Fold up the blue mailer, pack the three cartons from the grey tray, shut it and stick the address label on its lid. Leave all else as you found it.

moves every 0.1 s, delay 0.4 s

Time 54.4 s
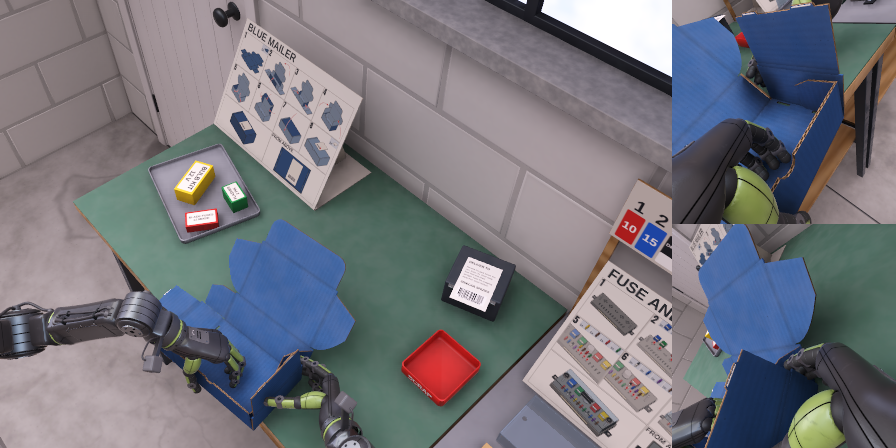C551 R479775378411523538544533583096t515490624i521604624m504604625r489609620l472603603e467765279 L444789384503597474403497477053t516490624i521422625m504421624r488429620l472424609e349771401

R505500496500500494500t500502500m500500499r498491502
R514499492501502487500t501504501r498491503
R521499488502504483500t501505501r499492502
R523500486503506483500r500501500
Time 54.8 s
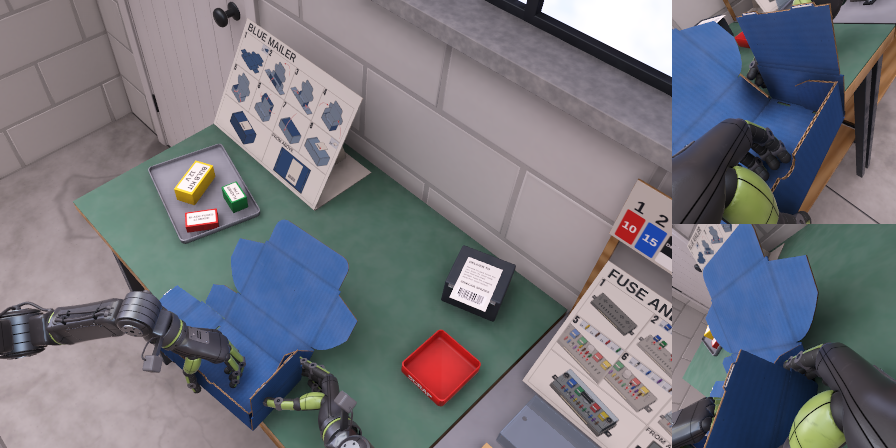C551 R479775378411523538544533583096t515490623i521604625m504604626r489609620l472603603e467765279 L444789384503597474403497478053t516490624i521422625m504422624r488429620l472424609e349771401

R523501487504507484500t500502501i500501500r501504499
R523502489503507485500r501505499e500498483
R523502499502506490500t500499501e504496497
R523502511t500497500
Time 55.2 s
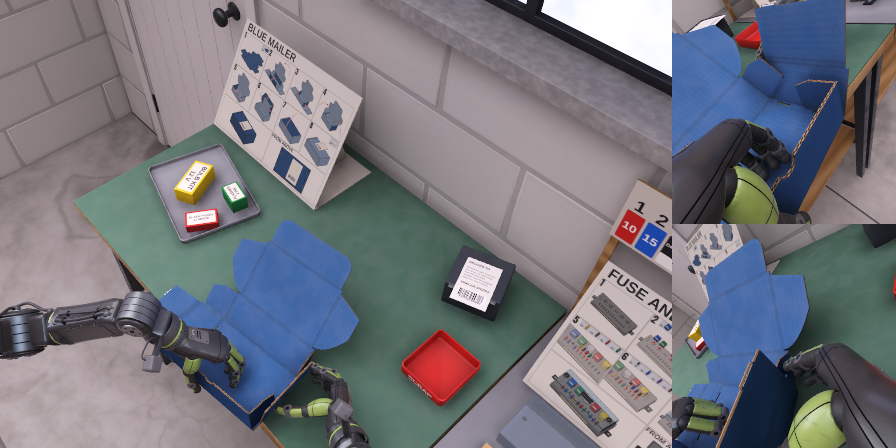C551 R485776375416536541551524583096t516492623i521603625m504604625r487600623l472603603e468764275 L444789384503597474403497478053t516490624i521422625m504421624r488429620l472424609e349771401

R522501520500501500500
R519500523499501502500
R510499522499499507500t500499500
R499499519499496512500
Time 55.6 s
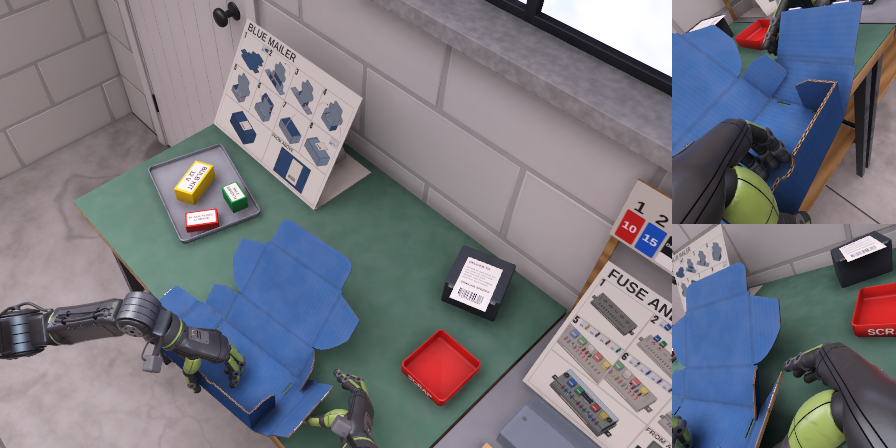C551 R497777372430550551563508578095t515493624i521602625m504604625r488604622l472603603e469763270 L444789384503597474403497477053t516490624i521422625m504421624r488429620l472424609e349771401

R491499517499494515500
R487499516499493516500
R485498515500491515500
R485498514502490513500
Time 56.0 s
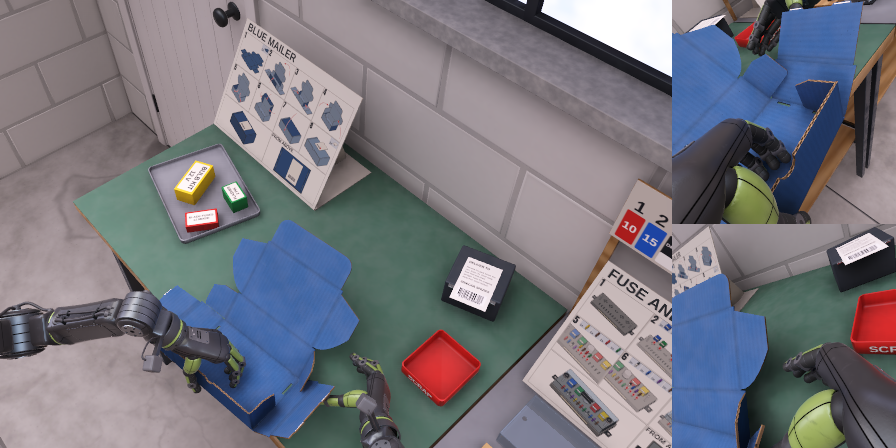C551 R503778382426545550561514578096t515490624i521602625m504604625r488604622l472603603e472759283 L444789384503597474403497478053t516490624i521422625m504422624r488429620l472424609e349771401

R488499510502491510500
R492499506502494507500
R494499504501496505500
R495499504501496504500i500502499
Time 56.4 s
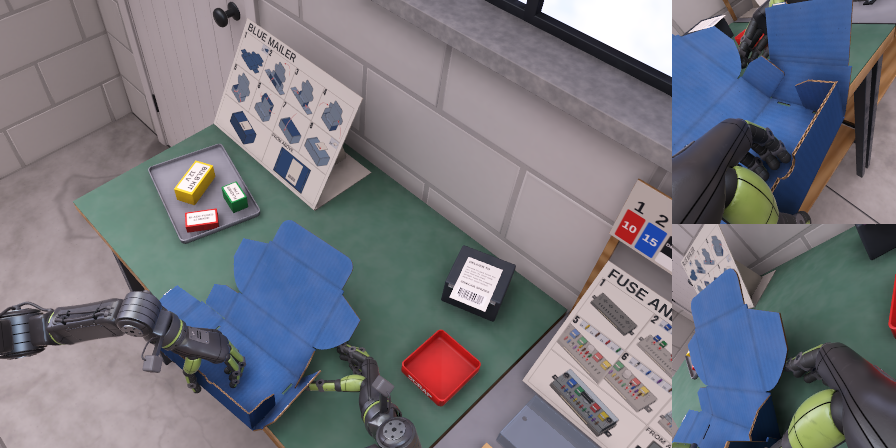C551 R497777388412527539546526585096t515489623i521602625m504604625r488604622l472603603e473754296 L444789384503597474403497478053t516490624i521422625m504422624r488429620l472424609e349771401

R496499505501496504500t501502500
R494498504501496503500e503461532
R494498502t501502501i500503499e501473521
R496499500500499501500i500504499e499490506
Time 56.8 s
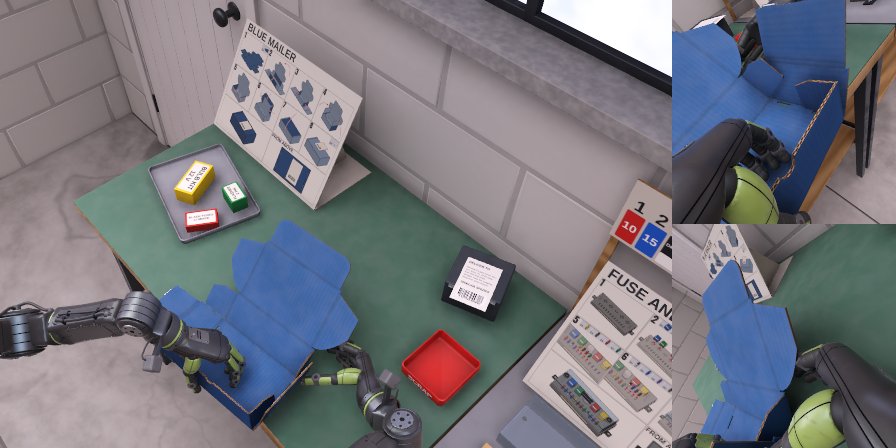C551 R494776390407516532535528589096t515489623i521602625m504604625r488604622l472603603e474748306 L444789384503597474403497478053t516490624i521422625m504422624r488429620l472424609e349771401

Ri500505499e499499501
Rt501501500i500503499
Rt501500500i500501500
hold
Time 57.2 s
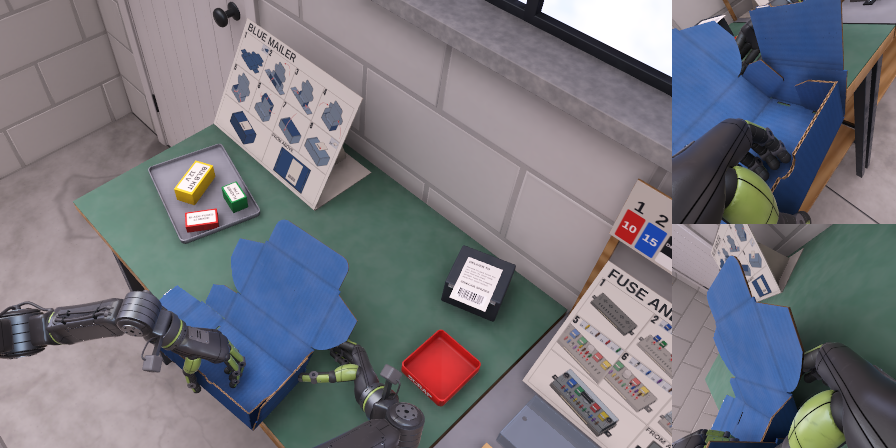C551 R492776392405512528530528591096t515491624i521601626m504604625r488604622l472603603e474736317 L444789384503597474403497478053t516490624i521422625m504421624r488429620l472424609e349771401

R500499500500500499500e500506494
R500500499499501498500e498526481
R496499496499502498500
R491498493499502498500
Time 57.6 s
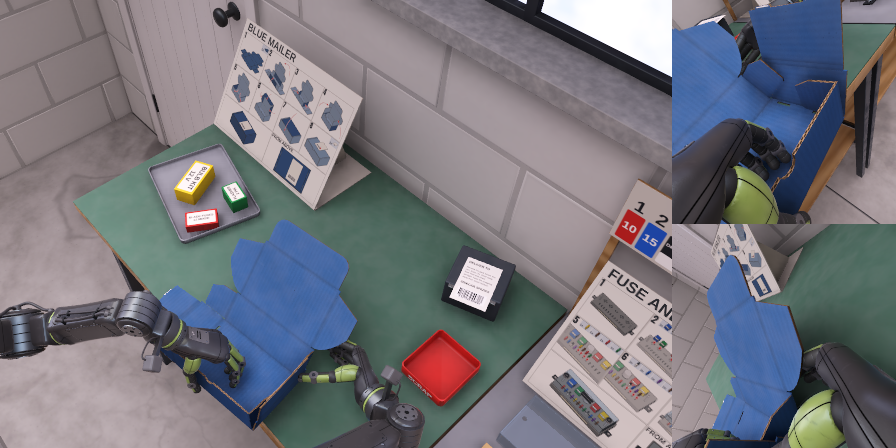C551 R492776391405511527530529591096t515491624i521603625m504604625r488604622l472603603e474735317 L444789384503597474403497478053t516490624i521422625m504421624r488429620l472424609e349771402

R490497493500501498500
R491497494501501497500t501500499
R488496491502501495500i500499500
R485496487503501494500t500500499
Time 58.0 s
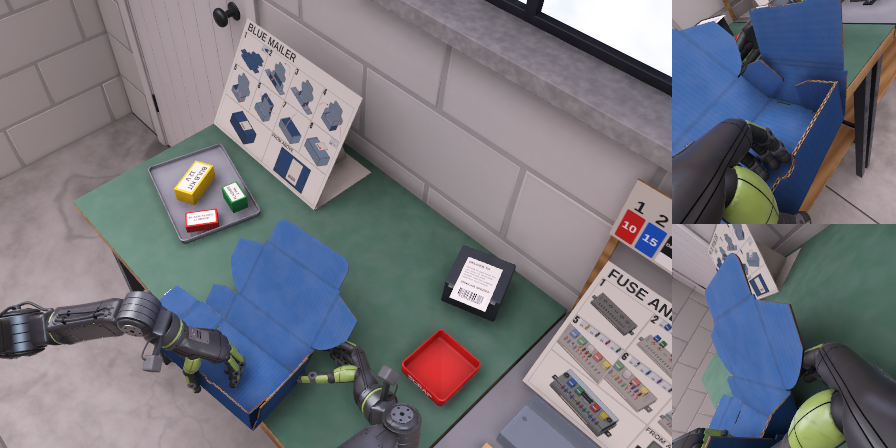C551 R491776390405514529532529590096t515490624i521604625m504604625r488604622l472603603e473745310 L444789384503597474403497478053t516490624i521422625m504422624r488429620l472424609e349771401

R483497486501500496500
R483498487497500498500t500502500
R485500490492502501500t501504501
R487502492490503503500
